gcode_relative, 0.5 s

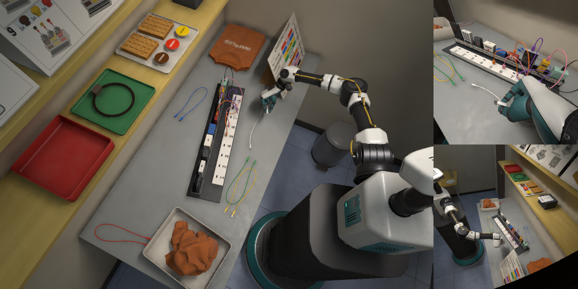R 327 -584 134, -13 44 -89, 99 8 -11, 0, tips 17 36 125, 16 55 126, 7 45 64, -10 43 57, -22 41 52. Base. Camera 485 274 1352, 5 -45 -89, -99 -16 2

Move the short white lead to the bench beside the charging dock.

G91 G1 X-17.7 Y57.8 Z-83.0 A2.2 B-5.1 C-7.3 S0.0
M100 (ring) 0.0 -1.0 1.1
